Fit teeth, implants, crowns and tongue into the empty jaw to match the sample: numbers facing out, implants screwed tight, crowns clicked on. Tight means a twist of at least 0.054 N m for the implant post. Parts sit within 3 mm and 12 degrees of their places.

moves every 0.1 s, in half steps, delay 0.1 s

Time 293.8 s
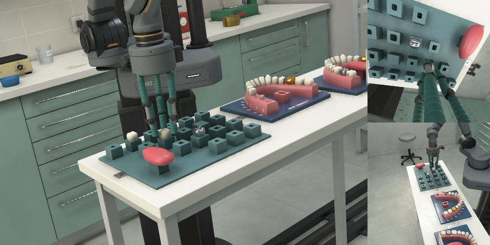C518 R479588513500600500507500400035e457472548

R502498500500500500486
hold
hold
hold
hold
hold
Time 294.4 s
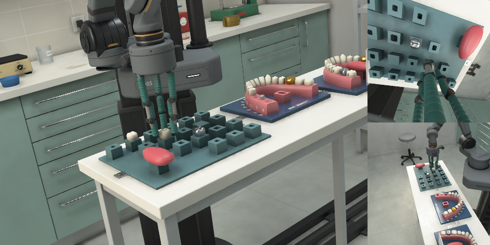C518 R479587513500600500507500400035e457472548

hold
hold
R500498500
R500480500
R500458500500498500500
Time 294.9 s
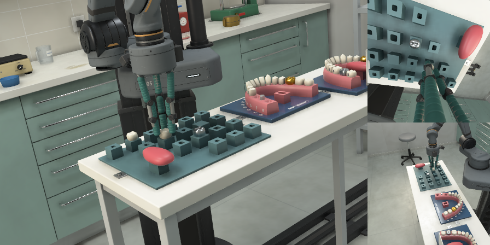C518 R479587513500600500507500400025e457472549

R502438504500486500500
R509428507500474500500
R523436516500468502500
R538452527502468502500
R555474540502468502500
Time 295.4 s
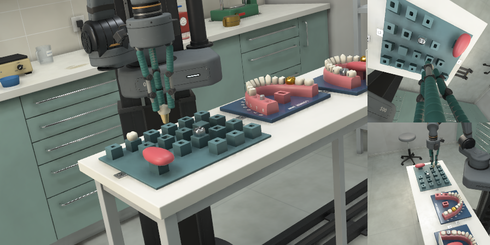C518 R481571515501600499523499403025e452468558

R564490550502464500500
R568498554502464500500
R568500554502464500500
R568500554502464498500
R568500554502464498500
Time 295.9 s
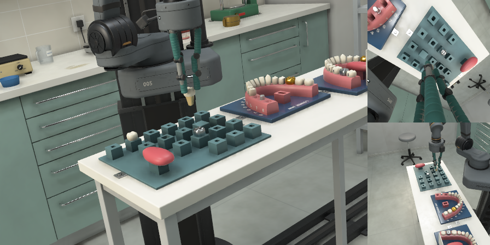C518 R498568528499600499553500415025e457467560

R568500554502464500500
R570502553500464500500
R570502553502464498500
R568500552502464498500
R568500552502464498500
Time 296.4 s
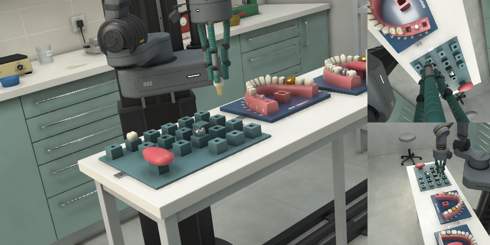C518 R517568543499600499579500438025e467468559

R568502554500464498500
R566504552500466500500
R563506548502468500500
R551510539502474498500e545512507
R536512528502480498500e530510506
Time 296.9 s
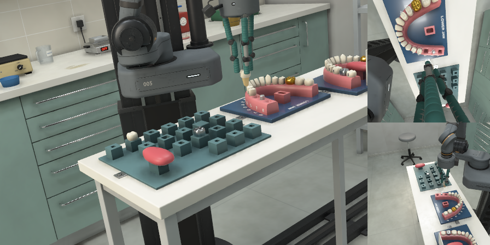C518 R537569559499600500595501470025e485470561

R517514513500488498500e516508505
R504514504
R500512500
hold
R500502498
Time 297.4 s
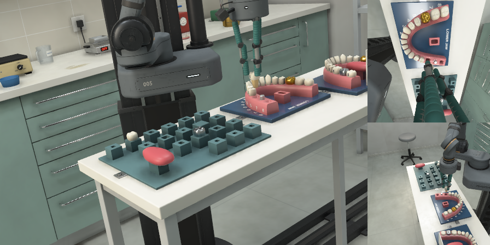C518 R540572561500600499597500477025e488471561

hold
R498502500
hold
R500500500
hold
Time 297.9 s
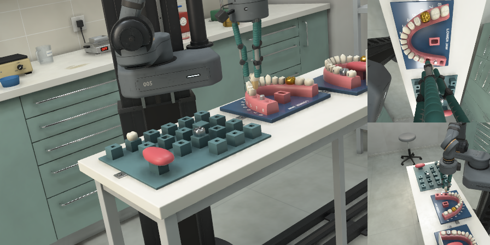C518 R540573561500600499597500477025e488471561

R502502500
R500522500
R500540500
R500542500
R500534500
R500528500
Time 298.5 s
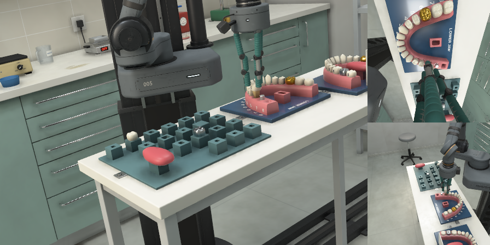C518 R540581561500600499597500476025e492473561

R498524502
R500514502
R500504500
hold
hold
R498500500502500500510
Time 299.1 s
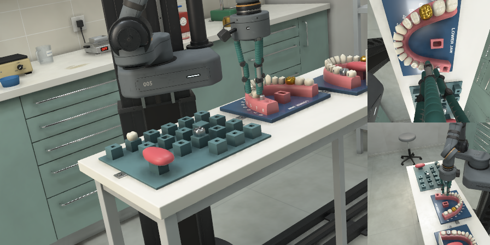C518 R540585561500600499597500477025e494474561

R498500500502500500507
hold
hold
hold
hold
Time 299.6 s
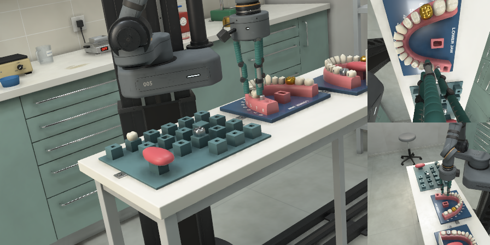C518 R540585561500600500597500476032e494474561

R502484500
R500466498500504500500
R491464487498514500500
R480472473498524500500
R469484460500530500500
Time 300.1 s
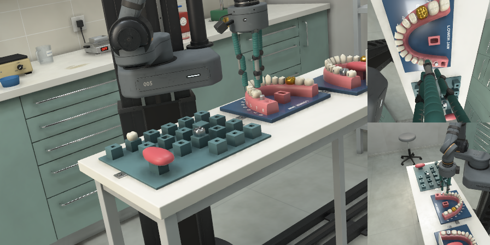C518 R538578558500600499594499467032e488472560

R461492453500534500500
R459498451500536500500
R461500451500536502500
R461500451500534502500
R460500449500534500500
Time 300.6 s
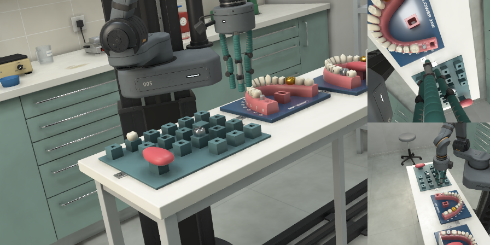C518 R528577546500600500581500441032e481471558

R458500449498536500500
R459500451498536500500
R461500451500536500500
R461500451500536502500
R460500449498534502500
